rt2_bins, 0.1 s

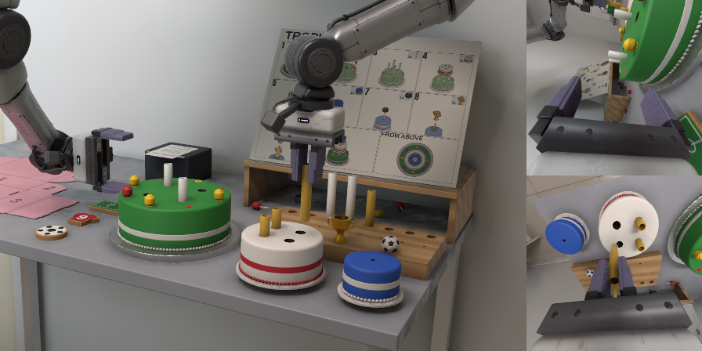R -221 -148 180, 0 0 -100, 67 74 0, 16. L 148 97 110, -64 -77 0, 0 0 -100, 94. Base. Camera -1219 235 465, 92 -29 -26, -29 -96 4

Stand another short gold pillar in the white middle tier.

0 125 134 125 128 128 128 226 128 128 128 128 128 128 0 128 128 128
